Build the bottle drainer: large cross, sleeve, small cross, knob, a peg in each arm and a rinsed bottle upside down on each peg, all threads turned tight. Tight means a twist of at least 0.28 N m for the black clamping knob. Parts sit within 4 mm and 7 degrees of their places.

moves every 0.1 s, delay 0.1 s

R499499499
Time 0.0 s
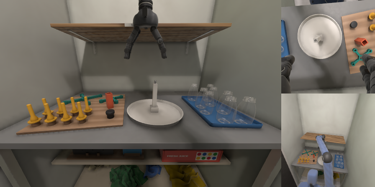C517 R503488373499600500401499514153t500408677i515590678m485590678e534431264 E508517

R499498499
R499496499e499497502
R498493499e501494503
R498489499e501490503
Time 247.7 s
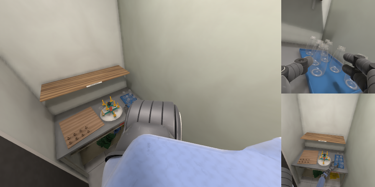C538 R463724473494502600598483506070t500453677i515545678m485546678e521695293 E423538

R493509503496503514500
R503501502498502507500
hold
R501498499
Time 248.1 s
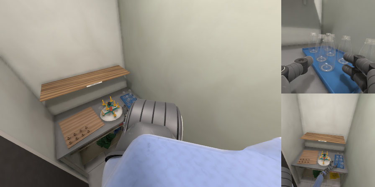C538 R460729474498507600600500502070t500453677i515545678m485546678e508695293 E423538

hold
R500498501
R500498510500499500500
R500500520
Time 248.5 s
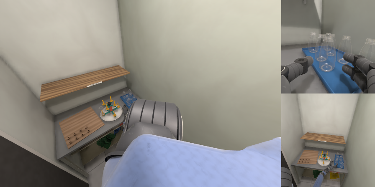C538 R460729475498507600600500502070t500453677i515545678m485546678e508695293 E423538

R500501528
R499501532
R499500527e496495531
R500499519e499496524
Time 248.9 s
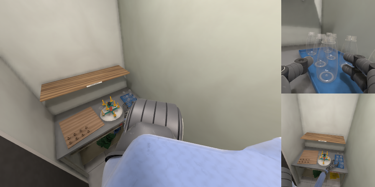C538 R459730488498507600600500502070t500453677i515545678m485546678e505694304 E423538

R501498508e499498512
R501497501e499499505
Re499499503
hold
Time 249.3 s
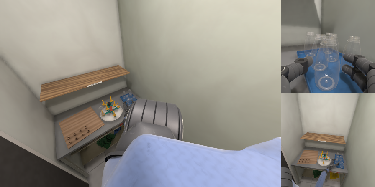C538 R459730492498507600600500502070t500453677i515545678m485546678e505693309 E423538

Rt500504500i500496500m500496500
Rt500505500i500495500m500495500
R501498500t500505500i500495500m500495500
Rt500505500i500495500m500495500
Rt500505500i500495500m500495500
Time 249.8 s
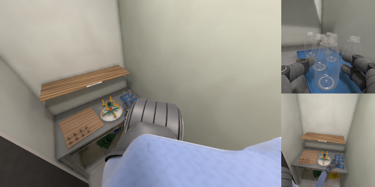C538 R460731492498507600600500502060t500458677i515541678m485541678e505693310 E423538

R500498499t500505500i500495500m500495500
Rt500505500i500495500m500495500
Rt500500499i500495500m500499500
Rt500499500i500495500
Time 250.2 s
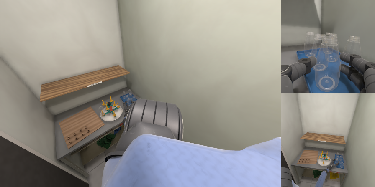C538 R459731492498507600600500502052t500462677i515536678m485538678e505693310 E423538

Ri500495500
Rt500501500i500499500
Rt500506499i500498499m500496499
Rt500509498i500496499m500493499
